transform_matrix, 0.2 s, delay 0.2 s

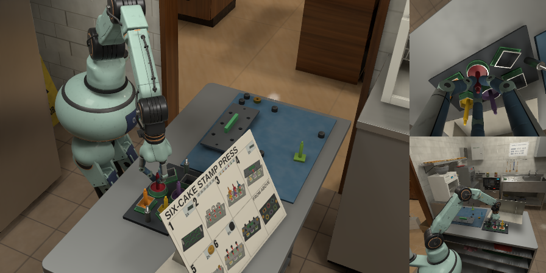R 352 -440 76, 1 0 -100, 93 37 1, 6, tips 0 -11 146, 10 5 147, -10 6 146. Base. Camera 859 -1611 1211, -23 76 -61, 95 30 2
matrix: -0.374 0.927 0.011 0.352 0.928 0.374 0.004 -0.440 -0.001 0.012 -1.000 0.076; gripper: 0.006; thumb: 0.000 -0.011 0.146; index: 0.010 0.005 0.147; middle: -0.010 0.006 0.146
base: 0.000 0.000 0.000

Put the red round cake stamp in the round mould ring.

matrix: -0.374 0.927 0.012 0.352 0.927 0.374 0.003 -0.440 -0.002 0.012 -1.000 0.066; gripper: 0.000; thumb: 0.000 0.000 0.140; index: -0.007 -0.003 0.136; middle: 0.007 -0.003 0.136
